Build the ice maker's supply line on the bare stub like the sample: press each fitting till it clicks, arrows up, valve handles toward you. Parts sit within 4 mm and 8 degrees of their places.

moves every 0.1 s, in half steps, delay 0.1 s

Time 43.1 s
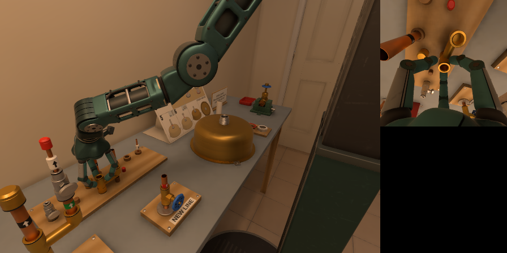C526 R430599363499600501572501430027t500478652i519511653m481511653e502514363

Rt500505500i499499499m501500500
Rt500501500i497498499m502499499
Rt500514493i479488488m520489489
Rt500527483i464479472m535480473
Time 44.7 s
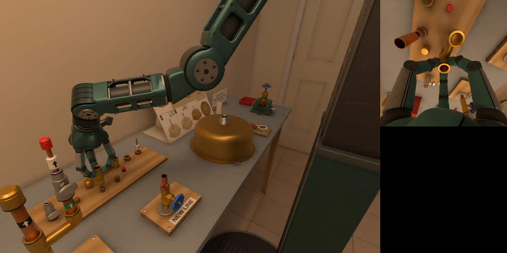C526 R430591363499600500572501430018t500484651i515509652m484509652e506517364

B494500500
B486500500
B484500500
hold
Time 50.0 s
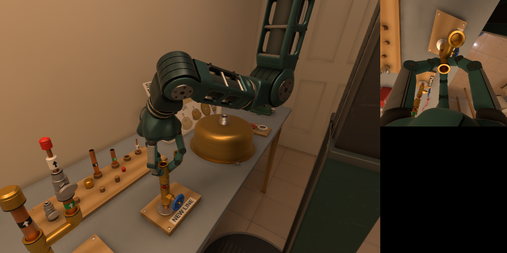C526 R483573346502600500569499428018t500484651i515509652m485509651e548528368

R502502500
R502502500
hold
hold
R500502500t500518490i475486484m524486485
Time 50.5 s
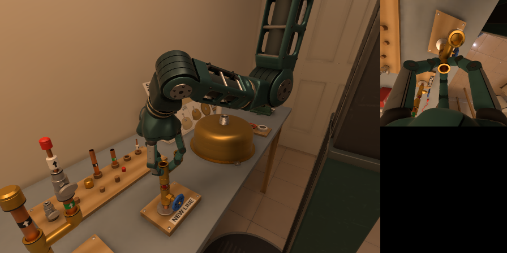C526 R483573346502600500569498428018t500484651i515509652m485509651e549528368

R500500500t500499500i499500500m501500500
Ri501500500m499500500
R500498500t500499500i501500500
R500492500t500499499i501500499m499500499
R500486500t500498499i501501499m499501499
R500476500500500502500t500493500i507504499m495503500
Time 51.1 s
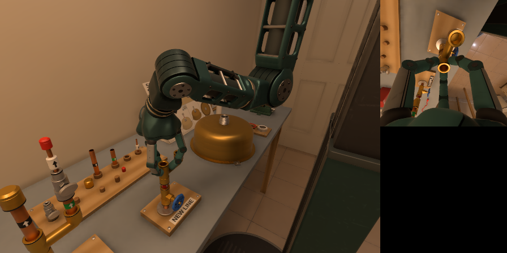C526 R484572346503600500569498428024t500480651i517510653m482510652e548528368

R498468502t500492501i507504500m494503500
R484468516t500495502i505503501m496503501
R464472534500498500500
R442488553500496500500
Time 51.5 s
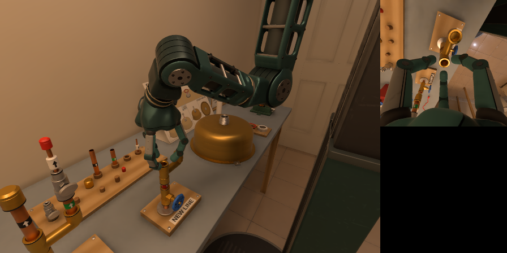C526 R482567347502600500569499428037t500473652i524514652m477513652e547528367

R427502567500496502500
R420514573500496502500
R418520576
R418526576500496502500
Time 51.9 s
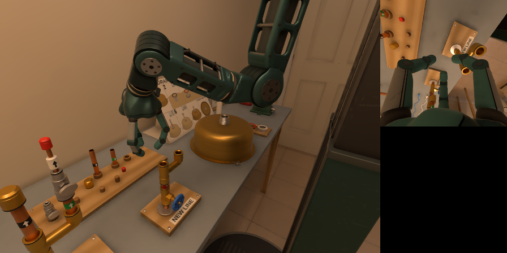C526 R469566359502600500571499430038t500473653i524514653m476514652e540527366

R418530574
R418532572500496502500
R420534571500496504500
R421538571500496504500
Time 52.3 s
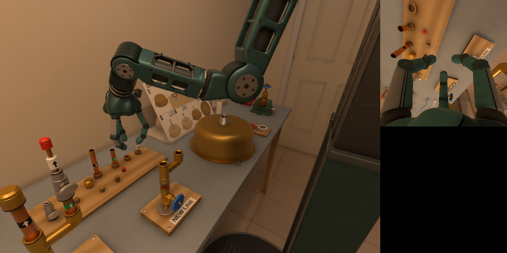C526 R452572374502600499573498431038t500473653i524514653m476514652e529525368

R423542569
R427542565500498502500
R438542555500496502500
R456538539
